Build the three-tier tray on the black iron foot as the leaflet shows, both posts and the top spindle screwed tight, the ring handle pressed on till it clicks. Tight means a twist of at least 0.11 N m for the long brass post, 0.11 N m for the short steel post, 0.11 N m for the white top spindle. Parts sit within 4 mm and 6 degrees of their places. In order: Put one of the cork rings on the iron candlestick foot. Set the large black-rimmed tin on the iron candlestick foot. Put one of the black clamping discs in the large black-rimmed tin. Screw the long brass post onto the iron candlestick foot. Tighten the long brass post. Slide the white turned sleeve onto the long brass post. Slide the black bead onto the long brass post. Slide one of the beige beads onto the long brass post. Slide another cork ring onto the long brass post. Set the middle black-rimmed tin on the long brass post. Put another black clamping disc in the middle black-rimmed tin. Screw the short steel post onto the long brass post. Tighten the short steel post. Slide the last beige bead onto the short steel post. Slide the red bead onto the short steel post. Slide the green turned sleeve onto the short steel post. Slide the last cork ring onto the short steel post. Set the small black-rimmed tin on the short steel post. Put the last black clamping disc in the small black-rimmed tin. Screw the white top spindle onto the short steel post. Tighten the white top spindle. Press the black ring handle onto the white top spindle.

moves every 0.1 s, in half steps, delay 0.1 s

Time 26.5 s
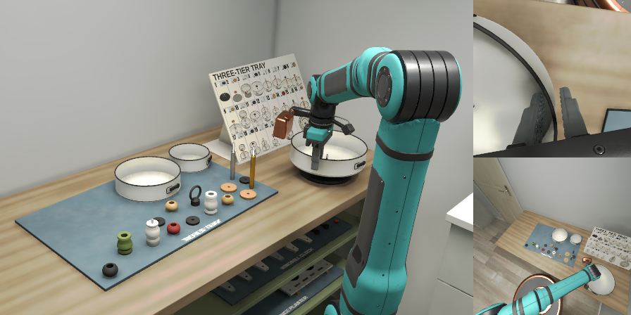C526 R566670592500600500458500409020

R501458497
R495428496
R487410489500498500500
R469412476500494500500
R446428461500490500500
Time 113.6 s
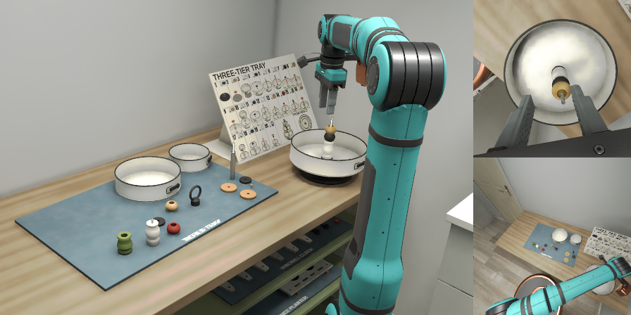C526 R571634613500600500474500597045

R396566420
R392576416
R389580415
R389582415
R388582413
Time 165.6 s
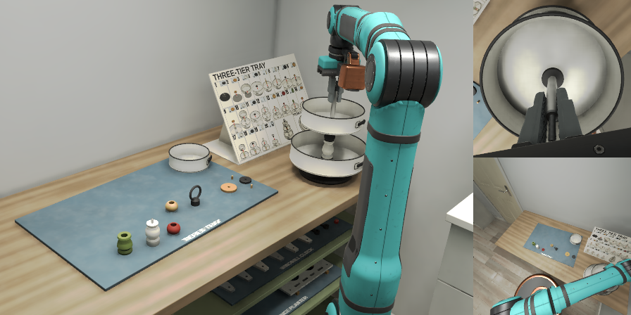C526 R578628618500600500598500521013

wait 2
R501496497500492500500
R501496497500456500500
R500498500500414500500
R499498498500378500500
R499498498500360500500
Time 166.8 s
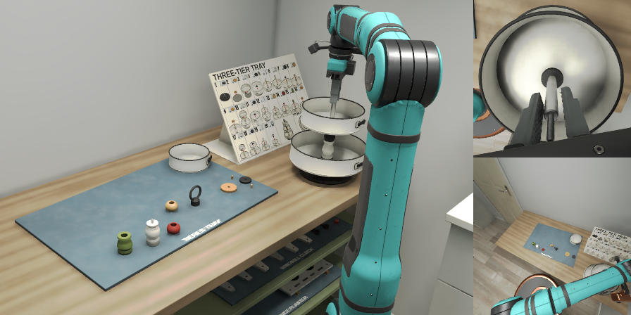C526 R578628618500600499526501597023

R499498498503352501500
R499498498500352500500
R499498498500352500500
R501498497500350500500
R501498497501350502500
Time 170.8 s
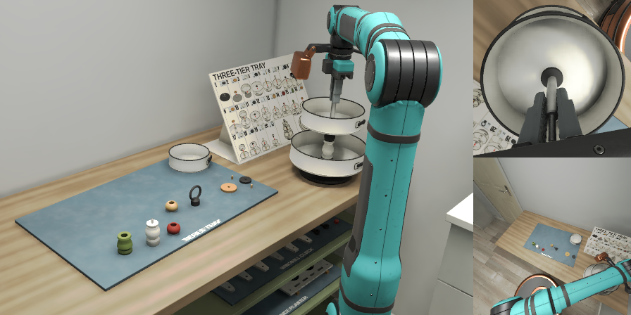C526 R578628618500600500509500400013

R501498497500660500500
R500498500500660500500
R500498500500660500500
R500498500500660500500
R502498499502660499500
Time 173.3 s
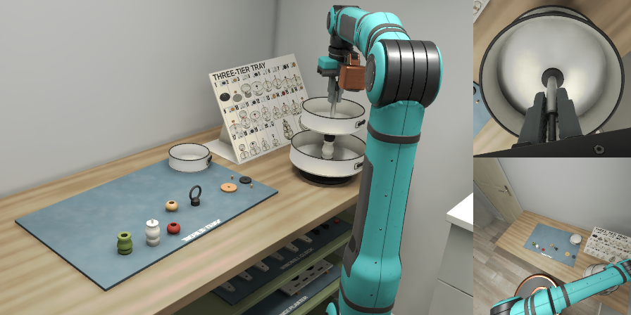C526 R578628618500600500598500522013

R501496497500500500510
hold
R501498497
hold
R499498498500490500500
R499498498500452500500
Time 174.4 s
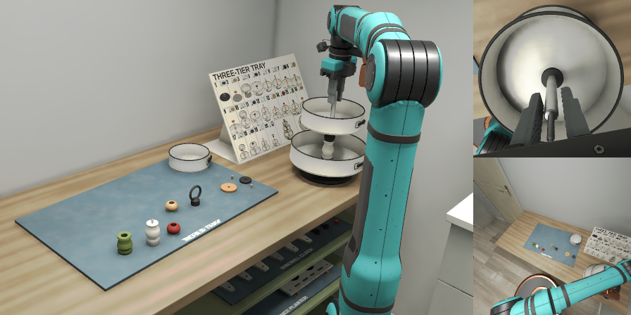C526 R578628618500600500565500576023

R499498498500340500500
R499498498500340500500
R501498497502340499500
R501498497503340501500
R501496497501340502500
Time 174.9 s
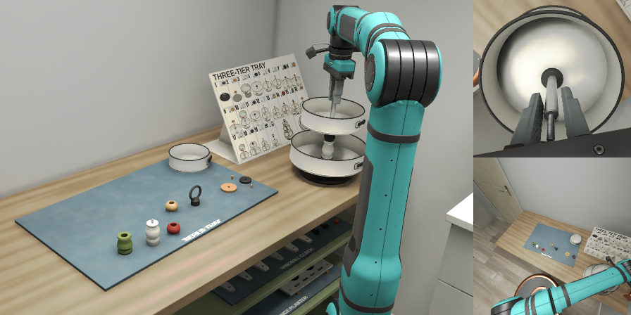C526 R578628618500600499466501594023

R499496498501342502500
R500498500500342500500
R499498498500340500500
R501498497500340500500
R501498497501340502500
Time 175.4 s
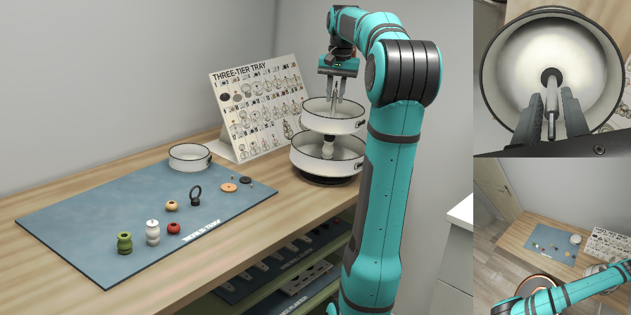C526 R578628618500600499402500518023

R501498497501340502500
R501498497501340502500
R499498498500340500500
R500498500500340500500
R500498500500340500500
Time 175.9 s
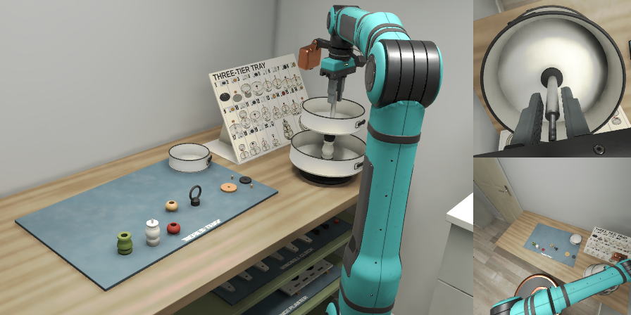C526 R578628618500600500435500424023

R502498499500340500500
R501498497498340501500
R501498497498340501500
R499498498498342501500
R499498498500342500500
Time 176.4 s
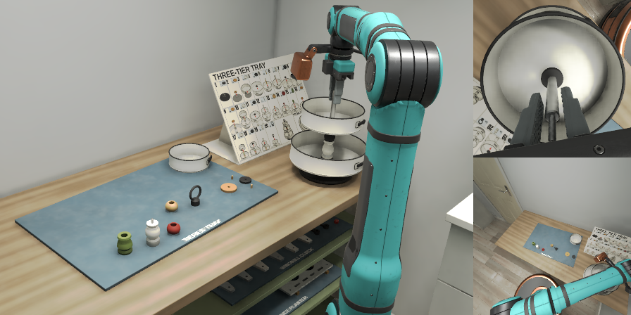C526 R578628618500600500533500406023

R499496498500340500500
R501496497500348500500
R501498497500386500500
R501498497500432500500
R499498498
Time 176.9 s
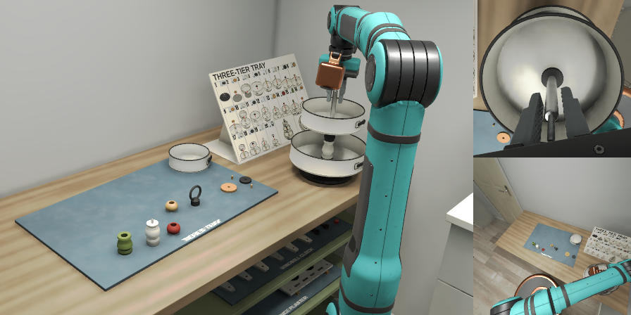C526 R578628618500600500596500471023

hold
hold
R500498500500500500477
hold
R501498497
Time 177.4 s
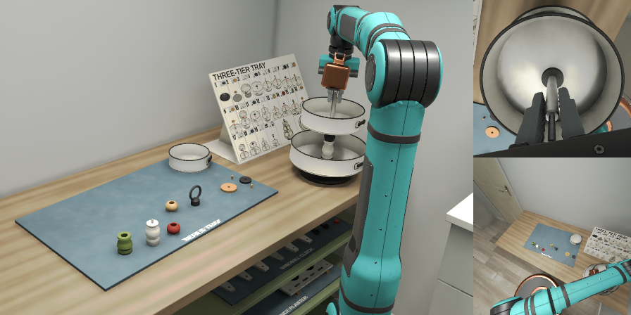C526 R578628618500600500598500479013

hold
R501498497500508500500
R501498497500546500500
R501498497500592500500
R501498497500630500500
R501498497500650500500
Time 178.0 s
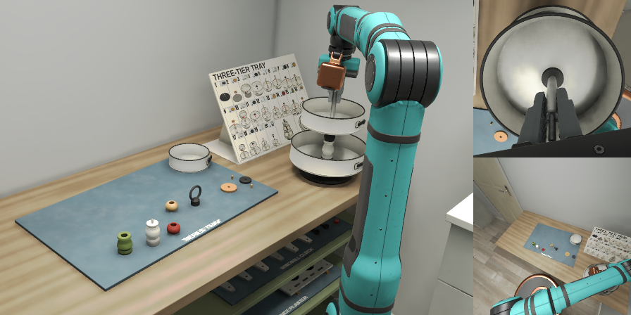C526 R578628618500600500593500463013

R501498497500656500500
R501498497500658500500
R501498497500660500500
R501498497500660500500
R501498497500660500500
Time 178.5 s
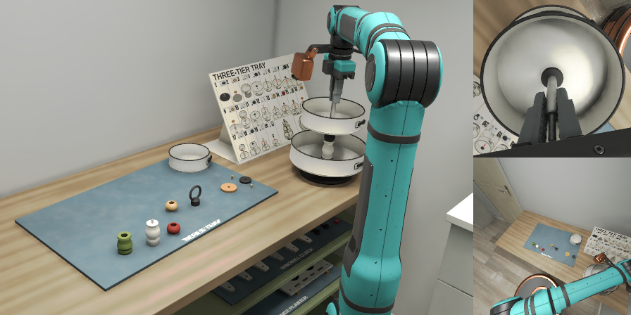C526 R578628618500600500519500402013

R500498500500660500500
R500498500500660500500
R500498500500660500500
R500498500500660500500
R500498500500660500500
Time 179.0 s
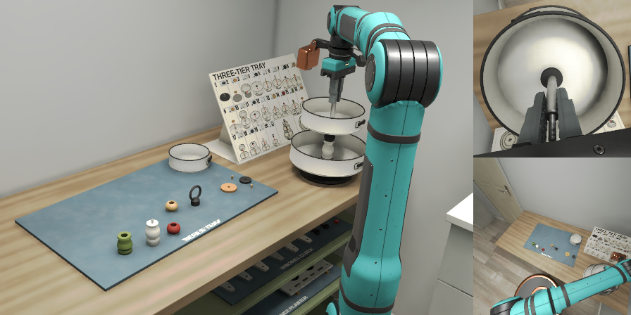C526 R578628618500600500424500434013

R502498499500660500500
R502498499500660500500
R502498499500660500500
R502498499500660500500
R502498499500660500500
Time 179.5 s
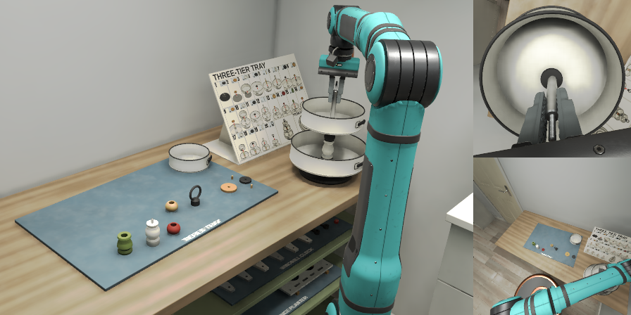C526 R578628618500600500405500532013

R502498499500660500500
R502498499500660500500
R502498499500660500500
R502498499500660500500
R502498499500658500500
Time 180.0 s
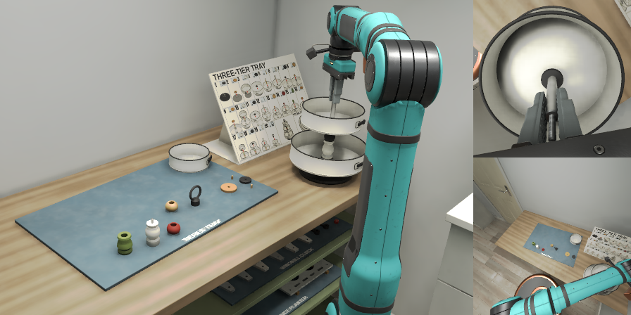C526 R578628618500600500481500598013

R502498499500658500500
R502498499500660500500
R502498499500660500500
R502498499500652500500
R502498499500614500500
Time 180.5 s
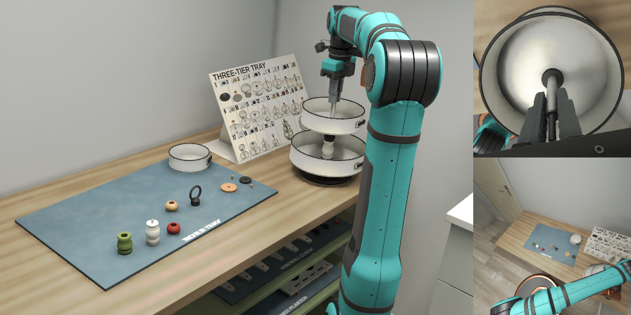C526 R578628618500600500575500566013

hold
R502498499500530500500
hold
hold
hold
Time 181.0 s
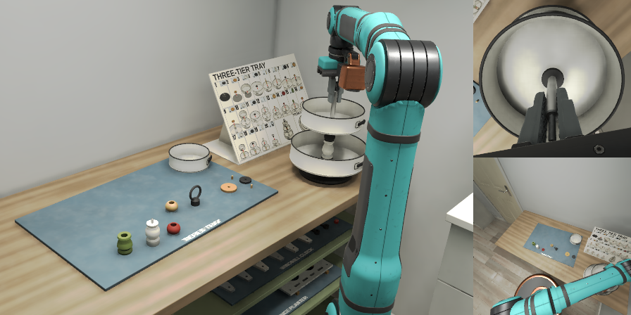C526 R578628618500600500598500522013

R501498497500498500510
hold
R501498497
hold
R501498497500492500500
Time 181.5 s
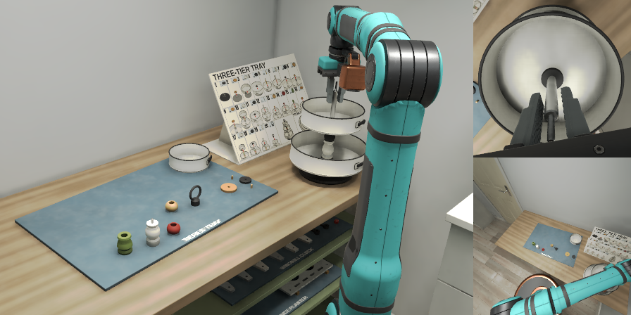C526 R578628618500600500598500522023

R499498498500456500500
R499498498500412500500
R499498498500374500500
R501498497500356500500
R501498497500348500500
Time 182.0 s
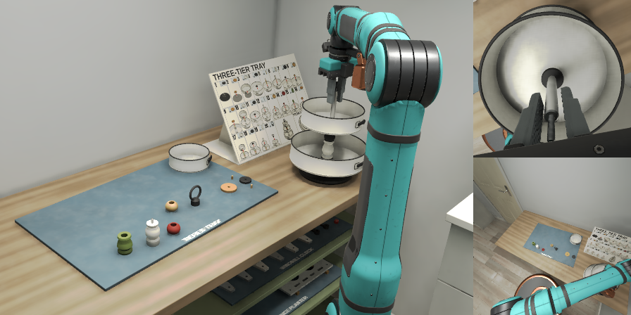C526 R578628618500600500579500561023

R501498497500346500500
R499498498502346499500
R499498498502346499500
R499496498503346501500
R501496497500346500500
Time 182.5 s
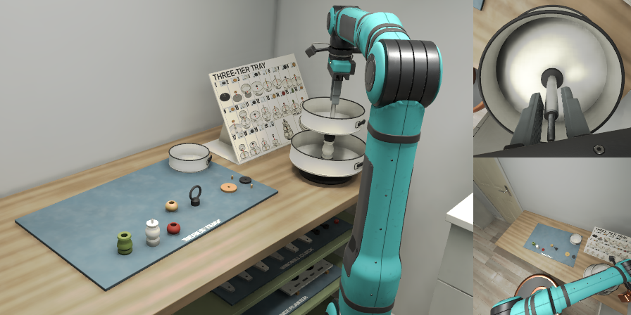C526 R578628618500600500492500600023

R501498497500346500500
R501498497500346500500
R499498498501346502500
R499498498501352502500
R500498500501390502500
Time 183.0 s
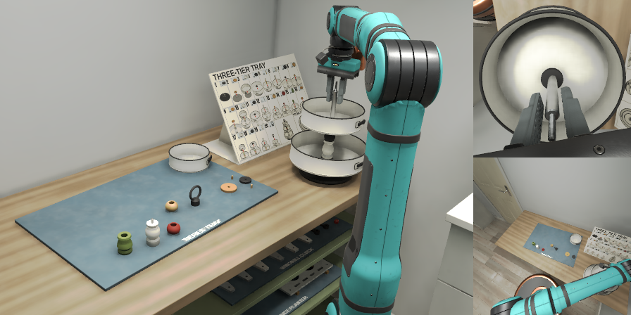C526 R578628618500600500411500546023

R501498497500434500500
hold
hold
hold
R500498500500500500477
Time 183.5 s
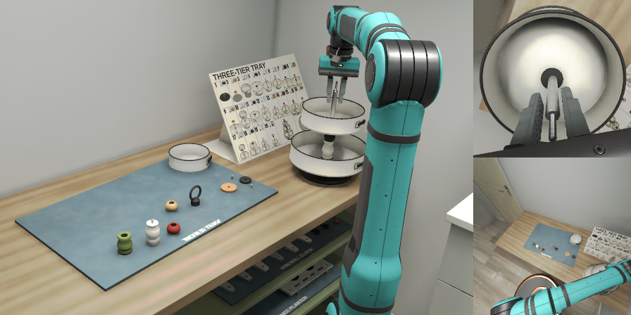C526 R578628618500600500400500509023

hold
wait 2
R502498499501508502500
R502498499502544499500
R502498499502586499500
R502498499502622499500
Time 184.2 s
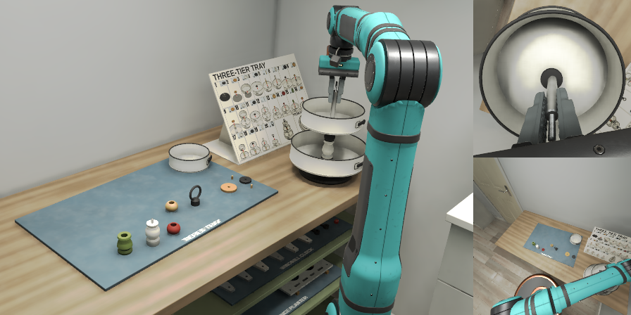C526 R578628618500600500401500513013

R502498499502640499500
R502498499502648499500
R502498499502650499500
R502498499500652500500
R502498499500652500500
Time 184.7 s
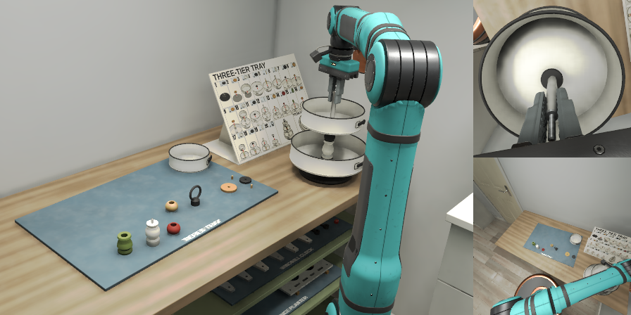C526 R578628618500600500445500583013

R502498499499652498500
R502498499499650498500
R502498499499650498500
R502498499499648498500
R502498499500632500500
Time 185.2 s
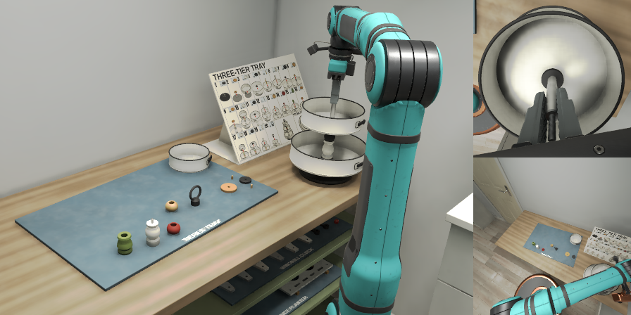C526 R578628618500600500538500593013

R502498499500610500500
R500498500500582500500
R500498500500560500500
R500498500500542500500
R502498499500528500500
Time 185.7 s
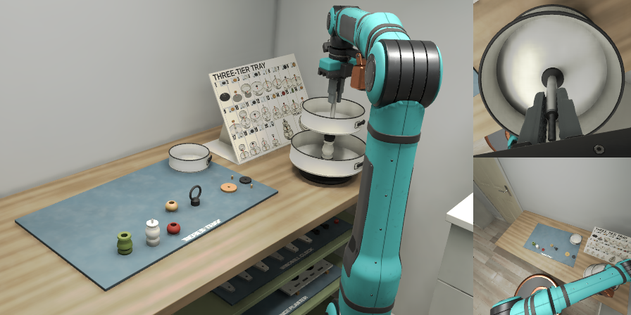C526 R578628618500600500588500547013

R502498499500518500500
hold
hold
R502498499500504500500
hold
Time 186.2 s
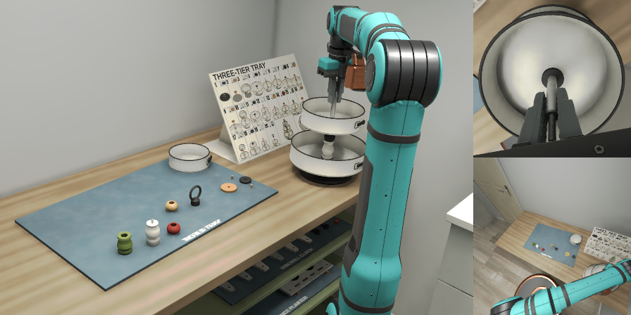C526 R578628618500600500593500536013

hold
hold
R502498499500502500515
hold
hold
hold
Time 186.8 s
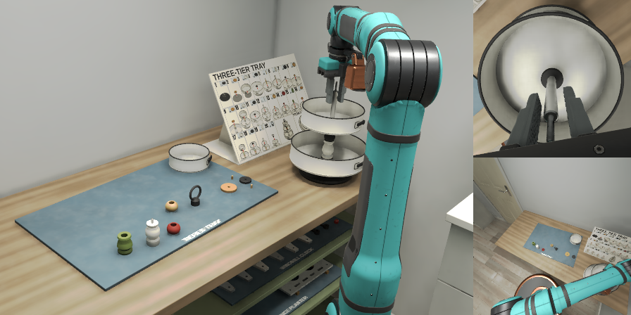C526 R578628618500600500594500535028

R498486496
R498468496
R498438496
R498406496
R493388495503498501500
R485384490503494501500
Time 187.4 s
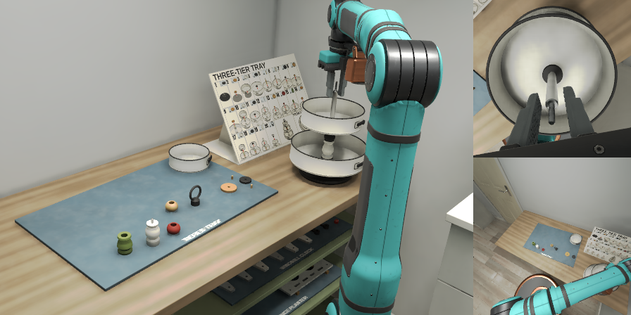C526 R578622618500600500594500535028

R468402479504486503500
R444428465505478502500
R420466451507468505500
R400504439510460506500
R390534433511454508500
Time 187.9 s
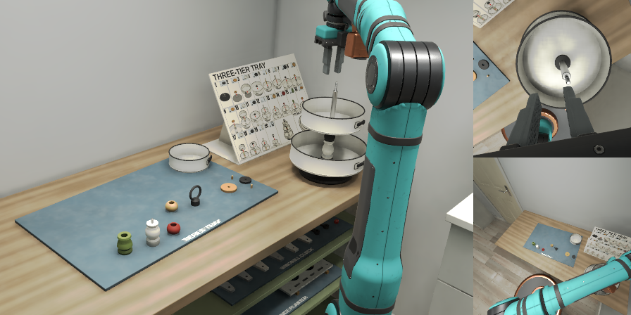C526 R571605614499600502590500544028

R383554430511452508500
R380564427509452509517
R379568425509452509500
R378570424509452511500
R378570424509450511500
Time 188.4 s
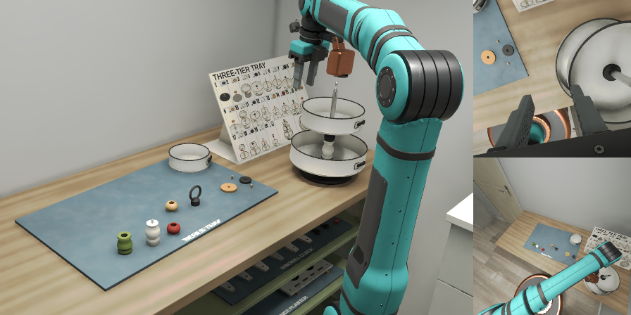C526 R549614602493599508573500568045

R378570424507450512500
R378570424507450512500
R376570425507452512500
R377570422505452513500
R377568422505452513500
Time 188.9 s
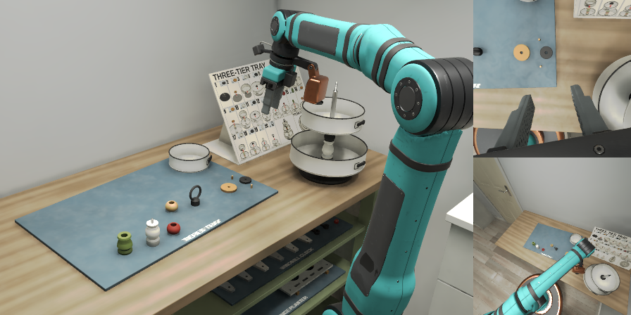C526 R526627588484598509548500588045

R377570422503450514500
R377568422503450514500
R377570422502450515500
R378570419502450515500
R378570419500452516500
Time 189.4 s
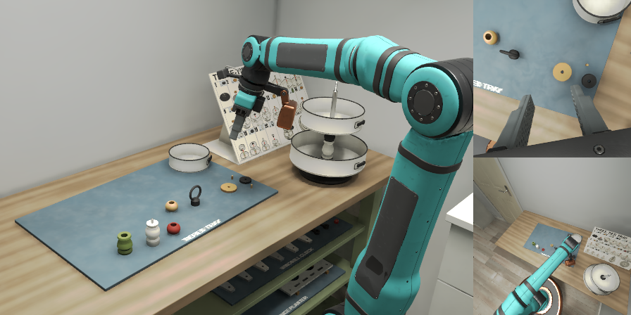C526 R503640574474596505518500598045

R378570419499452514500
R378568419499452514500
R382568423499452514500
R391570428498456513500
R409576438497462511500
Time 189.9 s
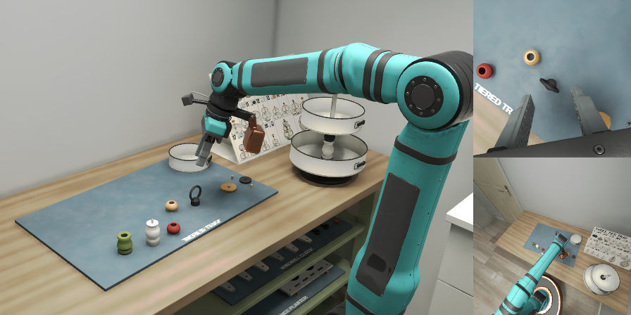C526 R480654560466594496486500599045

R429582450496470509500
R450578464498478508500
R467566477498486505500
R481546486
hold
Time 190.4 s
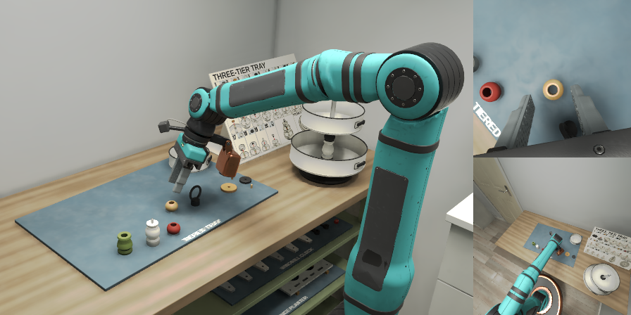C526 R466668551462592487467500594045

hold
hold
hold
hold
R501510497
R501522497
